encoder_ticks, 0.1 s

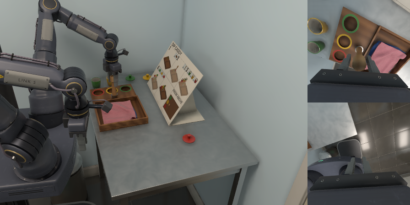R joints 25 -23 29 130 -9 71 10, 235 -228 272, 0 0 -100, -8 -100 0, 22. L joints 81 32 67 112 -58 63 -139, 356 405 123, -1 0 -100, 45 -89 -1, 48. Torso joints 574. Base. Camera 325 -945 900, 15 81 -56, 99 -17 2
2334,1786,2377,3531,1941,2854,2158,22,2969,2417,2813,3323,1387,2759,462,48,574,0,0,2048

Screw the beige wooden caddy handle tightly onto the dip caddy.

2334,1786,2377,3531,1941,2854,2158,22,2940,2385,2761,3320,1426,2730,763,48,575,0,0,2048
